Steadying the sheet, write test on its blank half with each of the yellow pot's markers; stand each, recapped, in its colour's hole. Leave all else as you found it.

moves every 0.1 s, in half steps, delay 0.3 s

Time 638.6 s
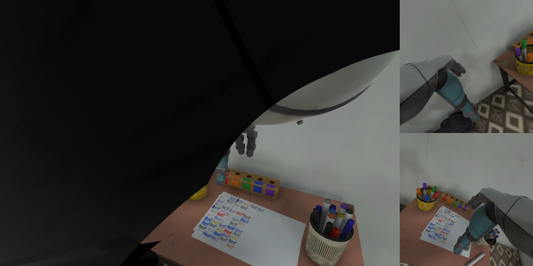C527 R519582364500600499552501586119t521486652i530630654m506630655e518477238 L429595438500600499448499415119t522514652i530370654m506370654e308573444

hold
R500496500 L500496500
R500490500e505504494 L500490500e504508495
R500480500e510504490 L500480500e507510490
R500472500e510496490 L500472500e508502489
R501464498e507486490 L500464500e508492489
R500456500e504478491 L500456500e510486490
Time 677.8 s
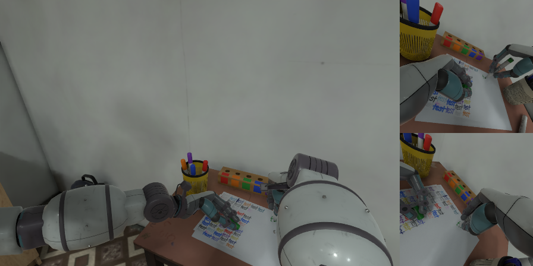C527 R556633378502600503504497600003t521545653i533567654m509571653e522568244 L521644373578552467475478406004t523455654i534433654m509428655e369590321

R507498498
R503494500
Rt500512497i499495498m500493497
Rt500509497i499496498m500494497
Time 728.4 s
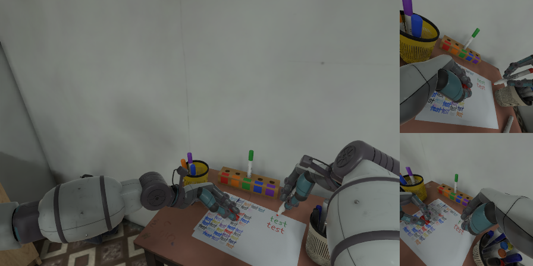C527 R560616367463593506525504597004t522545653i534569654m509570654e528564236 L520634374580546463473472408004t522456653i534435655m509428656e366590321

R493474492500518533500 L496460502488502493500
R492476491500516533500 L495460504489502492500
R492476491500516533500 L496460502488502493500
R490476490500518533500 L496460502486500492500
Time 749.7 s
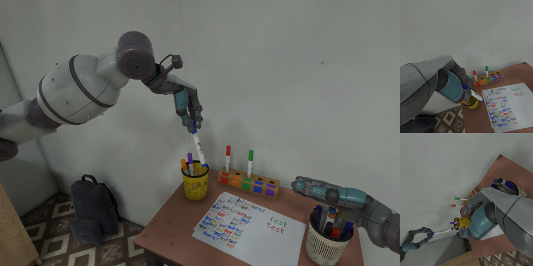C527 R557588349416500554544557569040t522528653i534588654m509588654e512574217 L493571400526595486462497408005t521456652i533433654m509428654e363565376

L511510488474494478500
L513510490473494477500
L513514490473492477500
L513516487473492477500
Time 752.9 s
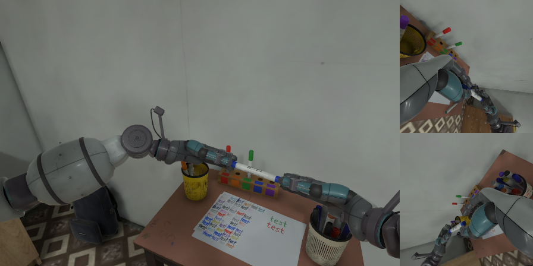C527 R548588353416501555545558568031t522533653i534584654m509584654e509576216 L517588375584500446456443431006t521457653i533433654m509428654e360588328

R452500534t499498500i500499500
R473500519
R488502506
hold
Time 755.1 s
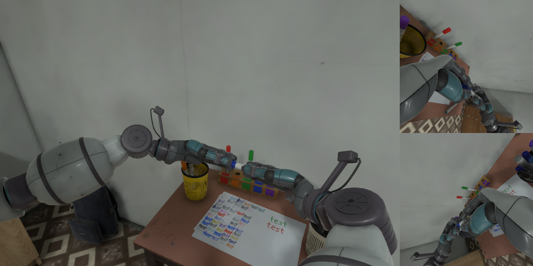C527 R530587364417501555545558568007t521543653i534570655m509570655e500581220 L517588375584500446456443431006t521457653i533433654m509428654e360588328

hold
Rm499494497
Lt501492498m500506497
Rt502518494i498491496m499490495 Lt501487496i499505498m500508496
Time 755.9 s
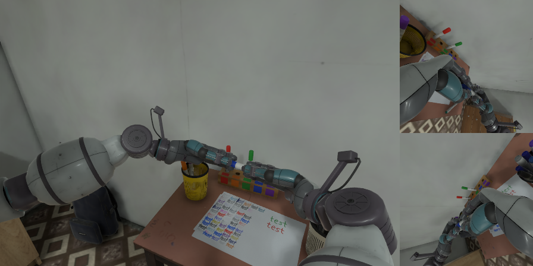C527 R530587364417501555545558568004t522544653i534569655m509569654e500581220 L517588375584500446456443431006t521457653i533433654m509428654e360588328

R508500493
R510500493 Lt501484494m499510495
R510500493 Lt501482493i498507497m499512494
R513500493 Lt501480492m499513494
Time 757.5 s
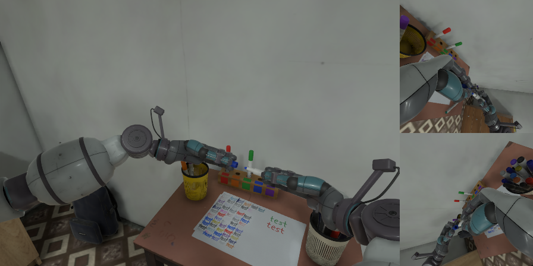C527 R541587357417501555545558568002t522546652i534569654m508568654e505578217 L517588375584500446456443431004t521456653i534435654m508429654e360588328

R505506504501496488500t501515495i498491497m500493497 L501514498505500504500t499489496i499502499m500508496
R510510507500490480500t501513496i498492497m500494497 L504526498509500504500t499491497i499501500m500507497
R513514510499486474500t501511496 L504536498512498507500t499492498
R516516512497484470500t500510497i498493498m500495498 L503542500514498508500t499493498i500501500m500507497
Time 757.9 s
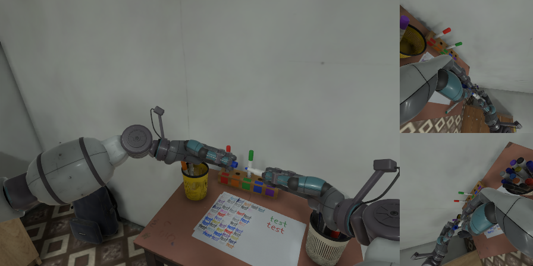C527 R541588357416502555546557568002t522546652i534569654m508568654e505578217 L517589375584501446456443430004t521456653i534435654m508428654e360588328

R515518514499482469500 L504542498514498508500t499494498m500506497
R515518514500482467500t500510497i498494498m500496498 L504542498514498508500
R513518513500482467500t500509497 L504544498516498509500
R512518511498482466500 L504546498516498509500i499500500
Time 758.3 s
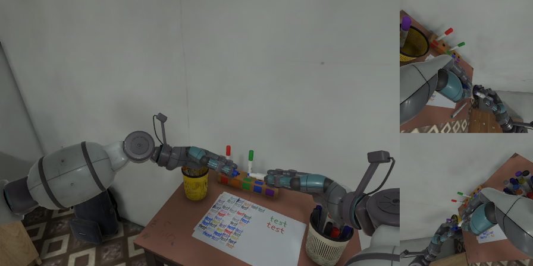C527 R544591359413517547549549573003t522545653i534569654m508568654e511575221 L517596375584509447459447426005t521456653i533434654m509428654e361589327

R507516513498482466500 L505544496516498509500e500500503
R507518513500484467500t500509498 L505544496516496509500t499494499e493496515
R505520514500484467500m500497499 L503544500516496509500
R503520512498482466500 L504544498514498508500
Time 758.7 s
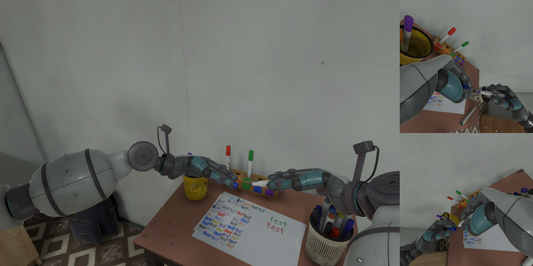C527 R546596361414538535548537579004t521544653i534569655m508568654e517572226 L518606374584520450463453420005t521457653i534434654m509428654e362589325

R503518512498482466500 L505546496516498509500
R503520510500484467500 L507544498516498509500e509502494
R502520511500484467500 L505544496516498509500e504500508
R499522512500482467500 L504544498516498509500m500505498e507502498
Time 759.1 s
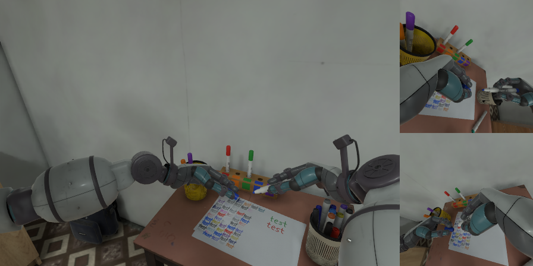C527 R548601364422558524545525585004t521544653i534569655m508568654e522569229 L519616374583531454468460414006t521457654i533434654m509428654e362589326

R496524512500482467500 L504546498516498509500t499493498e516504479
R496524509500482467500 L504544498514496508500e519506472
R497524508500482467500 L505544496514496508500e520506470
R494526508499484469500 L504544495513498510500m500506497e521506473
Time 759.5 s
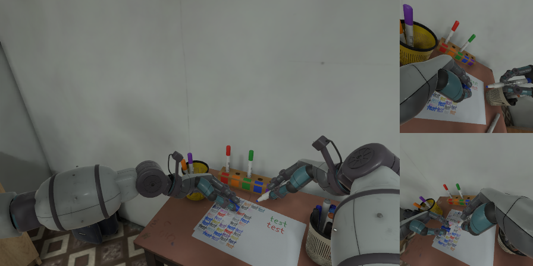C527 R549606366436575515539515591004t521544653i534569655m508568655e524567231 L520626374581542459471468410006t521457654i533434654m509428654e363589326

R493526510500484467500 L506536499511498506500t499492497i500502499
R491528508500482467500 L503530500508498503500t499493497i500501499
R491532506500482467500 L498528499t499494498m499506498
R491532506500482467500 L500520500
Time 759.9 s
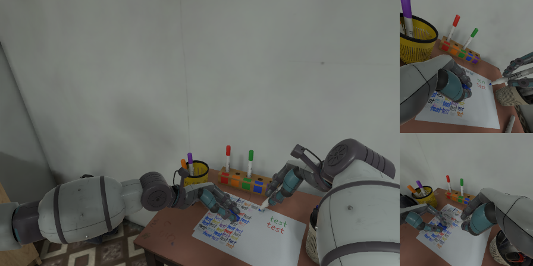C527 R549612367454589507529507595004t521544653i534569655m508568655e525566233 L521636373579550465474475407005t521457654i533434655m509428654e367590321

R489534504500482467500 L501516498
R492534504499484469500 L500514500
R492534504499484472500t501509497 L500510500
R492536504500488477500 L500506500
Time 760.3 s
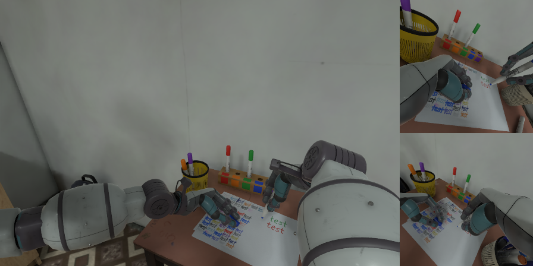C527 R548619368476597503518501598004t521544653i534569655m508568655e525566233 L521642373578553467475478406005t521457653i534434654m508428654e369591318

R494536501501492483500 L500506500
R497528500 L500506500t501493499i499502500m501503499
R500518500500498497500
R500510500 Lt501491498m500504499
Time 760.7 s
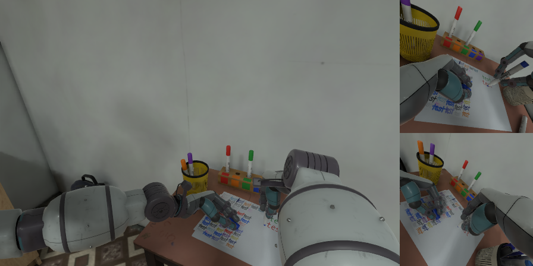C527 R547627369497600501506499600004t521544653i534569655m508568655e524567233 L521644373578553467475478406005t521457653i534434654m508428654e370591318

Lt501490497i499504499m500506498
Lt500489496
Lt500489497
R502500501t502511497m500496498 Li499504498
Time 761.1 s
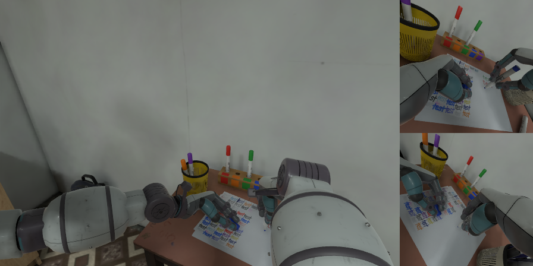C527 R547631369500600501504499600004t521544653i534569655m508568655e523568233 L521644373579553467475478406005t522457654i533434654m509429654e370591318

R500504503t502515495i498491497m500494497
R500510503m500493497
R500510503500502500500t502516495
R500506500t502515495
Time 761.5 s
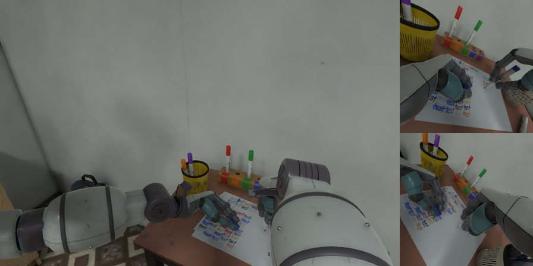C527 R547631369500600501504499600004t521544653i534569655m508568655e523568233 L521644373578553467475478406005t522457654i533435654m509429654e370591318

hold
R501504498
hold
hold
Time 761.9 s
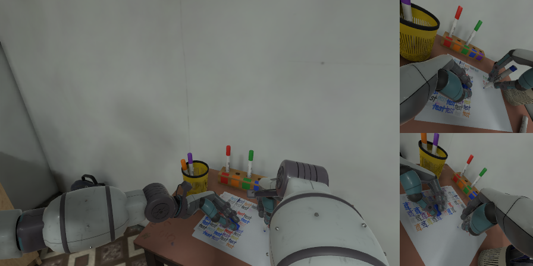C527 R546633370500600501505499600003t521545653i534569655m509568654e522569233 L521644373578553467475478406005t522457654i533435654m509429655e370591318

R509502494
R517500491
R514496491
R507492498
R500492510
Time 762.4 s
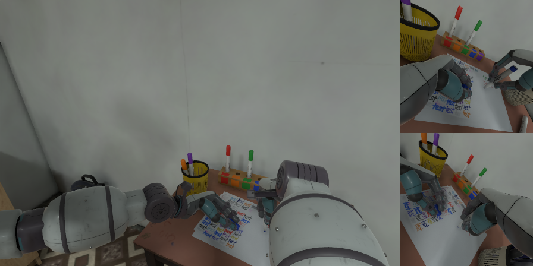C527 R547633369500600501505499600003t521545653i534569655m509568654e522568233 L521644373579553467475478406005t522457654i533435654m509429655e370591318

R498496519
R499506514
R500512503
R496508492
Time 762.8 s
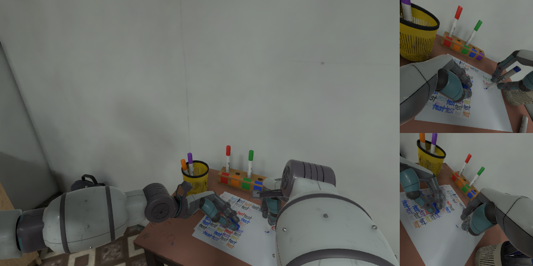C527 R549631369500600501505499600003t521545653i534569655m509568654e523568233 L521644373578553467475478406005t522457654i533435654m509429655e370591318

R489502484
R487502480
R489502482
R494502485
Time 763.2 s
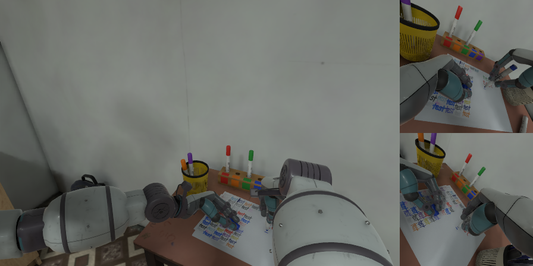C527 R548633370500600501505499600003t521545653i534569655m509568654e523568234 L521644373578553467475478406005t522457654i533435654m509429655e370591318

R499502492
R504502495
R505502496 L500504500
R505496496
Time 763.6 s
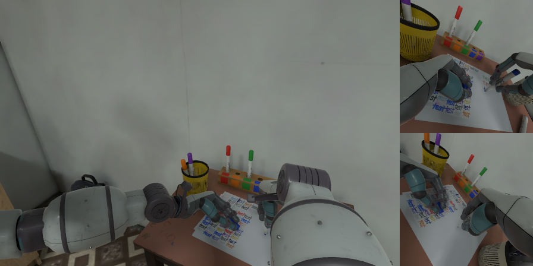C527 R546633366501600501505499600003t521545653i534569655m509568654e522568230 L521644373579553467475478406005t522457654i533435654m509429655e370591318

R506492499
R509492504
R514498508
R511506506
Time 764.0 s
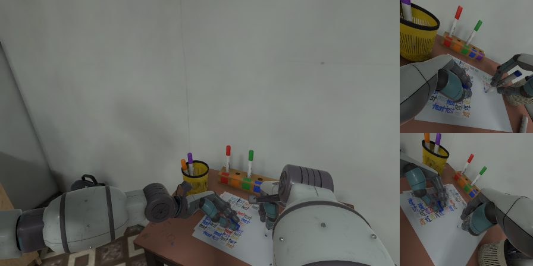C527 R547632365500600501505499600003t521545653i534569655m509568654e523568229 L521644373579553467475478406005t522457654i533435654m509429655e370591318

R507510500
R509506494
R514502491
R512502497
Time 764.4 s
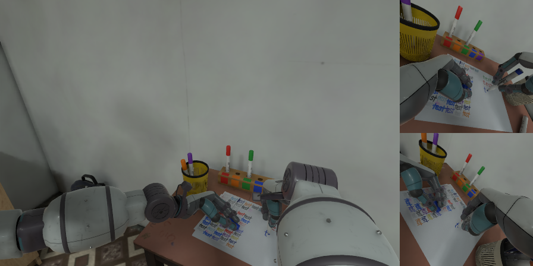C527 R549632366500600501505499600003t521545653i534569655m509568654e524568230 L521644373579553467475478406005t522457654i533435654m509429655e370591318

R506502505
R502502511
R497502510
R492502507
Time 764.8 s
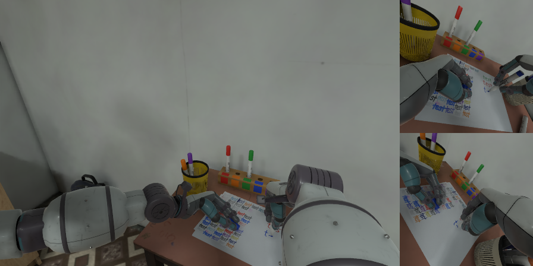C527 R551633365500600501505499600003t521545653i534569655m509568654e524567230 L521644373579553467475478406005t522457654i533435654m509429655e370591318

R489502502
R490502497
R490502493
R494502491t503515495i498490496m500494497
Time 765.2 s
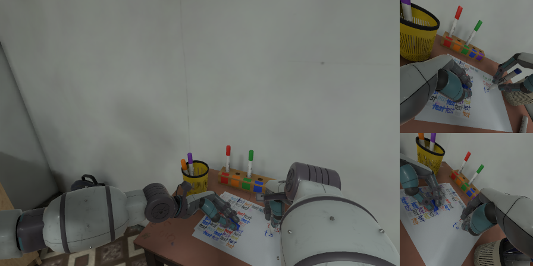C527 R551633367500600501505499600003t521545653i534569655m509568654e524567232 L521644373579553467475478406005t522457654i533435654m509429655e370591318

R497502490
R501502488
R503502490
R508502493
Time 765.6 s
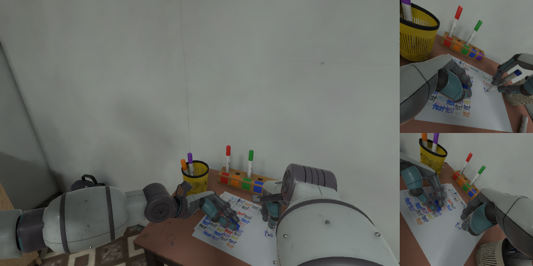C527 R549633366501600501505499600003t521545653i534569655m509568654e523568230 L521644373579553467475478406005t522457654i533435654m509429655e370591318

R510500497
R507496498
R503492500
hold
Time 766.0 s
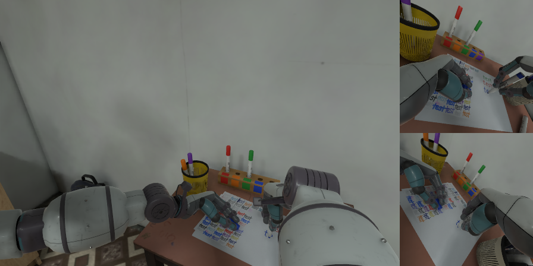C527 R549633364500600501505499600003t522545653i535568655m509568654e524567228 L521644373579553467475478406005t522457654i533435654m509429655e370591318

hold
hold
R518500503
R533500503
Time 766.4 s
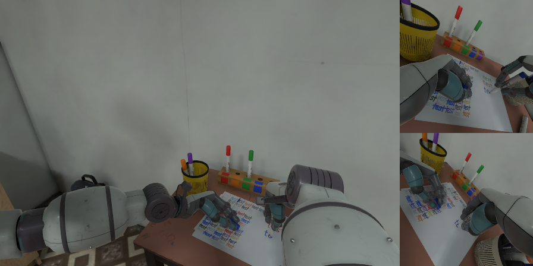C527 R550632363500600501505499600003t522545653i535568655m509568654e524567228 L521644373579553467475478406005t522457654i533435654m509429655e370591318

R528504503
R510510503
R498508506
R494502508
